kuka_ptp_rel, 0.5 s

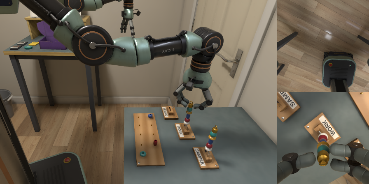R joints 37 26 57 21 -97 -135, 578 -463 125, 0 0 -100, -52 85 0, 18, tips 0 -18 129, 12 17 130, -12 17 131. L joints 52 0 53 0 -105 90, 657 237 208, 0 0 -100, 0 -100 0, 126, tips 0 75 145, 12 -74 147, -12 -74 147. Torso joints 864. Base. Camera 154 -836 502, 42 74 -52, 88 -46 4

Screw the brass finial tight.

R: PTP_REL {A1 -0.03, A2 -0.07, A3 0.10, A4 -0.14, A5 0.14, A6 -27.90}
R: GRIP(5.2)
R: SET_thumb({thumb_x 0.0, thumb_y 3.0, thumb_z 0.1})
R: SET_index({index_x 0.0, index_y -8.8, index_z 0.2})
R: SET_middle({middle_x 0.0, middle_y -9.2, middle_z -0.5})
L: PTP_REL {A1 0.03, A2 -0.01, A3 -0.05, A4 -0.01, A5 0.02, A6 0.00}
